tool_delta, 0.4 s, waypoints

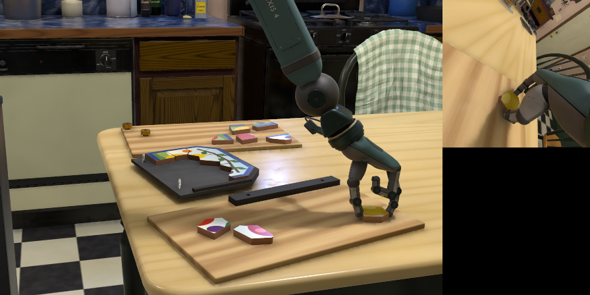R 287 425 1024, 2 98 -18, 100 -1 6, 25, tips 16 19 124, 16 73 125, 6 44 63. Base. Camera 1198, 1 29 96, 100 -2 0

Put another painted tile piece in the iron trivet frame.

R498497475498492488484t500514498i501487497m500500500 B500500500
